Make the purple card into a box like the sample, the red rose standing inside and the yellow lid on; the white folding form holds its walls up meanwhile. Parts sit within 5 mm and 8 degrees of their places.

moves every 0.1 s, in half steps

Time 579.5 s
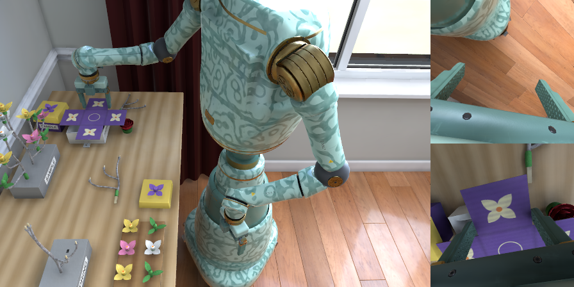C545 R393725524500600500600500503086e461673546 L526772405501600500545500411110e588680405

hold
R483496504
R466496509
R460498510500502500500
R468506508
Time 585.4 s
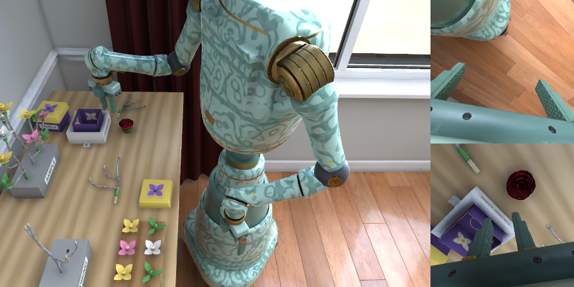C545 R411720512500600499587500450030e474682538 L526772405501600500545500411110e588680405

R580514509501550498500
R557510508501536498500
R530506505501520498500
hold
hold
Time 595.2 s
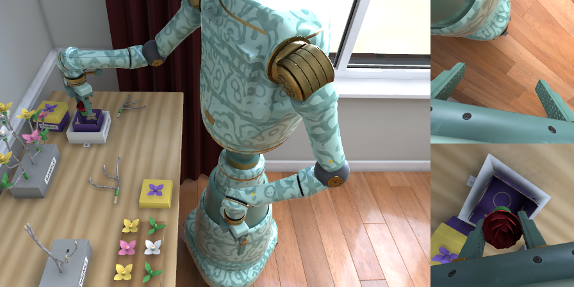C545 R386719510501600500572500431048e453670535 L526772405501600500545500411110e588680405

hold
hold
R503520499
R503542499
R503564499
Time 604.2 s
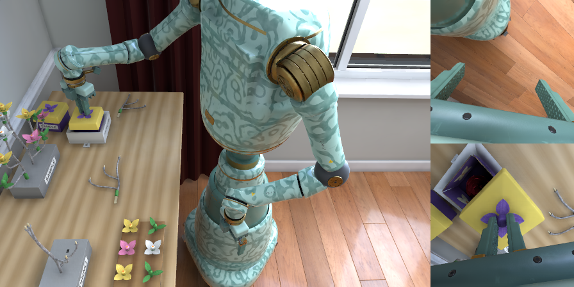C545 R390711497501600499588499452014e448666538 L526772405501600500545500411110e588680405

R479500522501500503500
hold
hold
hold
hold
hold
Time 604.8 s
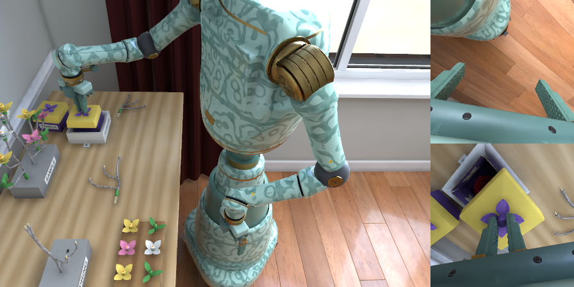C545 R388711499500600500588500452014e448665539 L526772405501600500545500411110e588680405

R496500521
R492500542
R489510553
R491520547500498500500
R496528528
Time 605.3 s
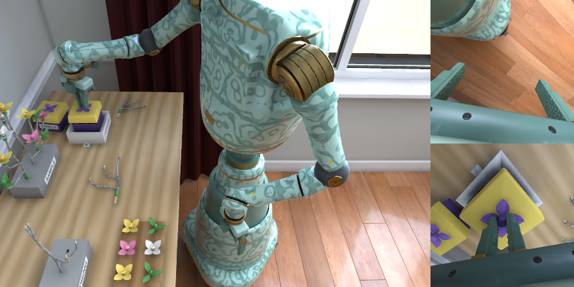C545 R386714509500600499588500453014e449664544 L526772405501600500545500411110e588680405

R498532513
R501534503
R500532500
R500530500
R500528500
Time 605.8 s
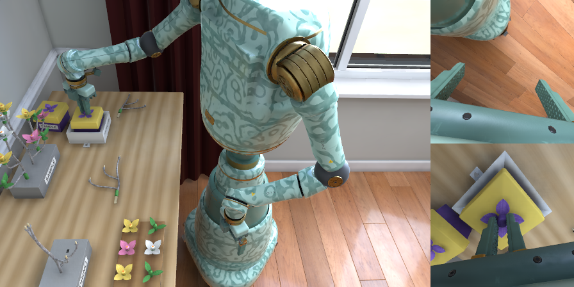C545 R386722510500600500588500453014e450665543 L526772405501600500545500411110e588680405

R501516498
hold
hold
R500502500500500500508
hold
hold
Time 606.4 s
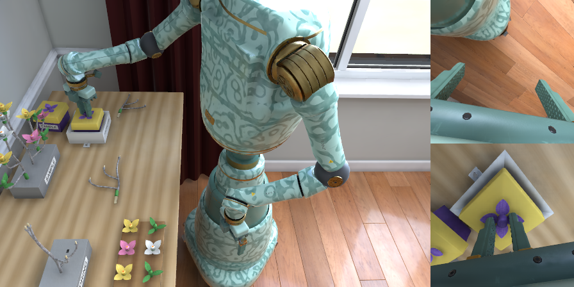C545 R386724510500600500588500453022e450666542 L526772405501600500545500411110e588680405

hold
hold
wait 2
R500474500500500500538
R502446501
R504420501
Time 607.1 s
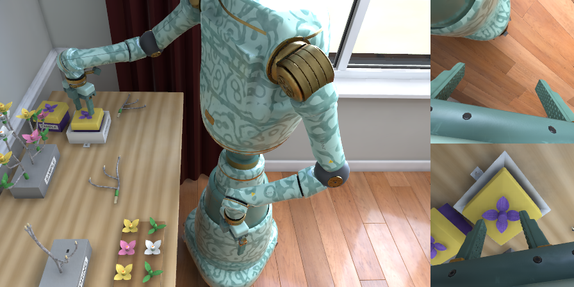C545 R386718510500600500588500453060e450665544 L526772405501600500545500411110e588680405

R511410502e491484518
R527420506
R546444506
R555470507
R549488508
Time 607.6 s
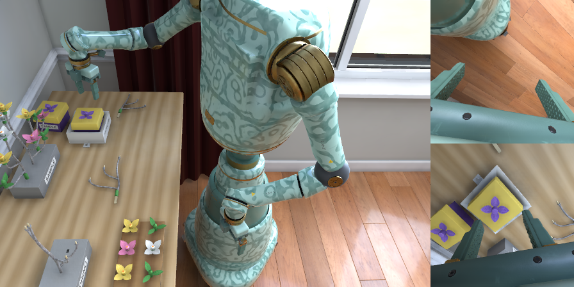C545 R394701511499600500588501453060e451662553 L526772405501600500545500411110e588680405

R532498506
hold
hold
hold
hold
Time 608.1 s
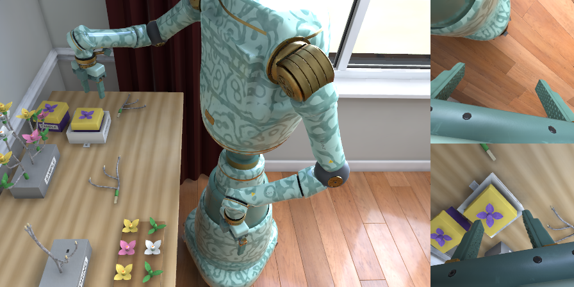C545 R398701512500600500588500453060e453661556 L526772405501600500545500411110e588680405

hold
hold
hold
hold
hold
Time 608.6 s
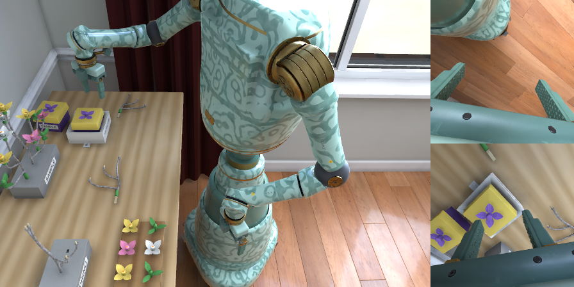C545 R398701512500600500588500453060e453661556 L526772405501600500545500411110e588680405

hold
hold
hold
hold
hold
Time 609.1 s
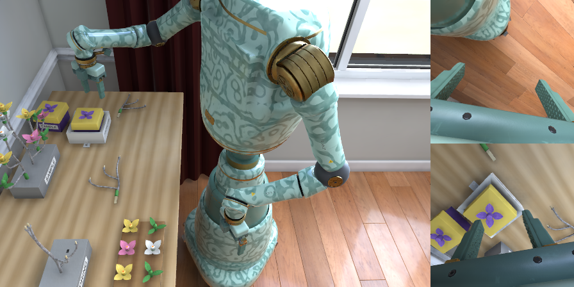C545 R398701512500600500588500453060e453661556 L526772405501600500545500411110e588680405

done
